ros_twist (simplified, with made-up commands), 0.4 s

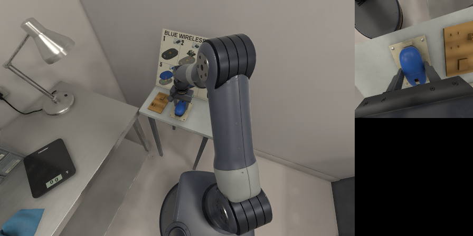R 504 235 889, 0 0 -100, 19 98 0, 54. Base. Camera 10 167 1533, 53 10 -84, 18 -98 0

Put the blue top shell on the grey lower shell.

twist: {linear: {x: -0.001, y: -0.001, z: -0.028}, angular: {x: 0.00, y: 0.00, z: 0.00}}
gripper: {position: 0.050}
cmd_vel: {linear: {x: 0.000, y: 0.000}, angular: {z: 0.000}}
